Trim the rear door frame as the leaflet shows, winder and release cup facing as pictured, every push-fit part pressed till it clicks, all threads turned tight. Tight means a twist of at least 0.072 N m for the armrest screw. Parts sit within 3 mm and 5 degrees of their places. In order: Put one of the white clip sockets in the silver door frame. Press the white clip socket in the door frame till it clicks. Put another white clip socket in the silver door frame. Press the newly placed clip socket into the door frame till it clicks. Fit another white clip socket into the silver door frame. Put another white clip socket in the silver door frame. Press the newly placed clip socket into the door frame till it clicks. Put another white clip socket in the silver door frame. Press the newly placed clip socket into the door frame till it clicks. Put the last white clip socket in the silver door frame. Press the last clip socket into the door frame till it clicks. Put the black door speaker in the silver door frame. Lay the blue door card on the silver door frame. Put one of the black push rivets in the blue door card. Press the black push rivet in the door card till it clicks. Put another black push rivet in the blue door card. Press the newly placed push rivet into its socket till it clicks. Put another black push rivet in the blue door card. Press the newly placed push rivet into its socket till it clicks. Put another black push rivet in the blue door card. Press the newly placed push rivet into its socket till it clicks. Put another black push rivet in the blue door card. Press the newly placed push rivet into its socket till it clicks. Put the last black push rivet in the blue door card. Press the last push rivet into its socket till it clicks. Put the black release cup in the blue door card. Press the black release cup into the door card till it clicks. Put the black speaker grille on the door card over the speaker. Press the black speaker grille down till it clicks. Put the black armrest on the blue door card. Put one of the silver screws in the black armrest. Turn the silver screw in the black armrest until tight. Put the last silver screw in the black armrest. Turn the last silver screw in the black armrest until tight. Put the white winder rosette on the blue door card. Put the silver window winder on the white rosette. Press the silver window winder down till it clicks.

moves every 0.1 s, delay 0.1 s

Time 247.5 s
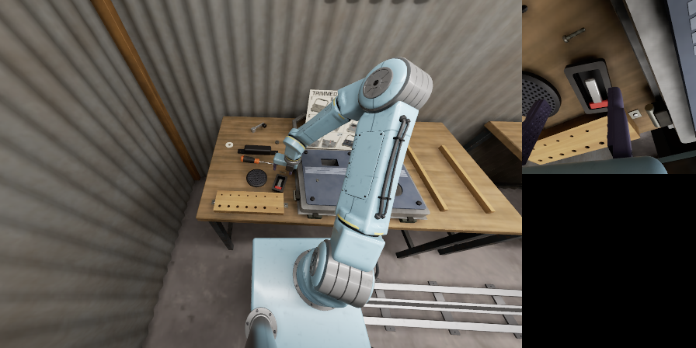C555 R531666367500600500595500469065e566548337 E500555

R494519482
R494522482
R496521488
R498518495
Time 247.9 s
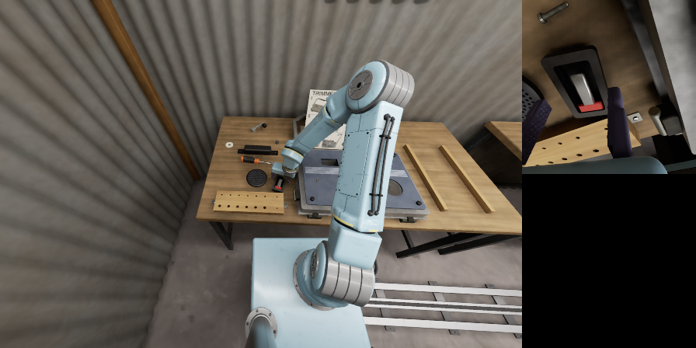C555 R529675360500600499595500470065e559551341 E500555

R500513499
R500508500
R500504500
hold
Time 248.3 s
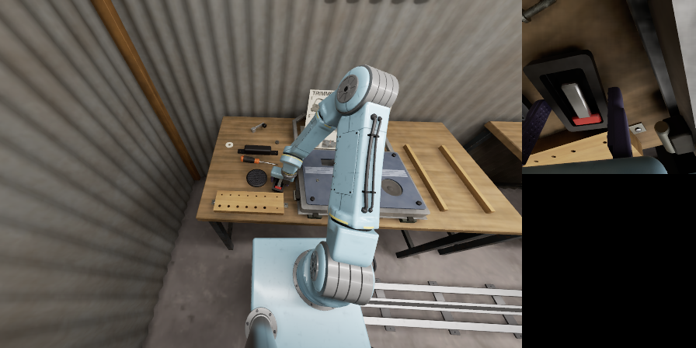C555 R529679360500600499595500470065e556553343 E500555

hold
R500500500500500500460
R500500500500500500460
R500500500500500500460
